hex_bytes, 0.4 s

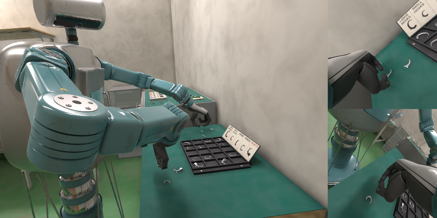R -34 339 587, 0 100 0, -28 0 96, 0, tips 18 38 106, 19 53 107, 7 45 63. L 170 350 979, 0 100 0, -99 0 -15, 6, tips 18 -32 106, 18 -62 108, 7 -44 74. Base. Camera 372, -2 23 97, 100 8 0

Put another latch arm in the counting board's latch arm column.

42BA627E3817802AC9FFF80080080080080080080080080081F808905800800800F10800800800800800800800800800800800800
